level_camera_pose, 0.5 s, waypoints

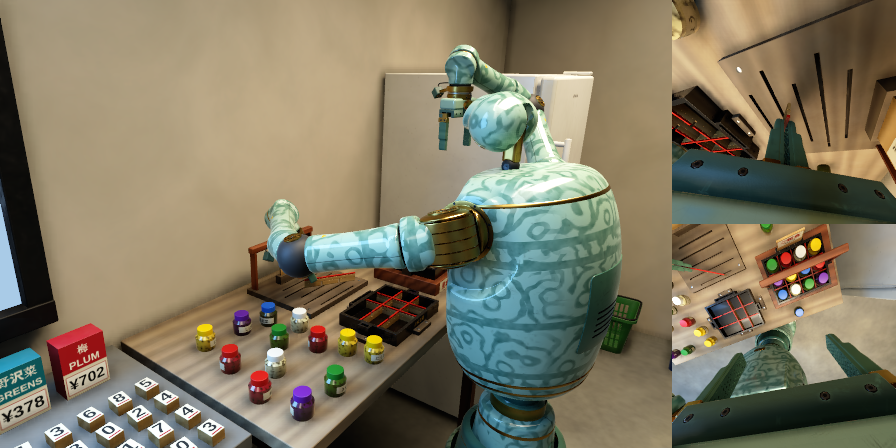R 329 191 1321, 0 100 0, 71 0 70, 110. L -64 566 1259, 37 92 15, -37 -1 93, 3. Base. Camera 642, 0 31 95, 100 -1 0
R582548580500600500571500570110 L484642565537592515463499593003 B500500500

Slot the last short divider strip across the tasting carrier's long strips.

L509642546539592492522500598000
